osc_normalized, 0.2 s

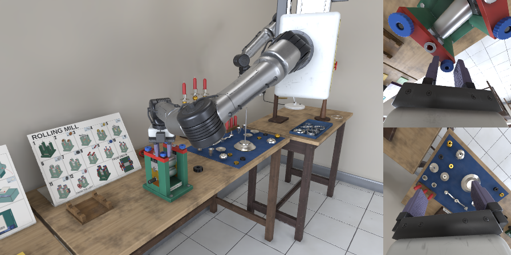R 327 -422 320, -31 -21 -93, -57 82 0, 94. L 445 346 203, 0 0 -100, -91 -42 0, 34. Base. Camera -94 1131 625, 44 -84 -32, -89 -46 -2

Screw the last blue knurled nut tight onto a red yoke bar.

[0.000, 0.000, 0.000, 0.000, 0.000, 0.000, -1.00, 0.000, 0.000, 0.000, 0.000, 0.000, 0.000, 0.99, 0.000, 0.000, 0.000]
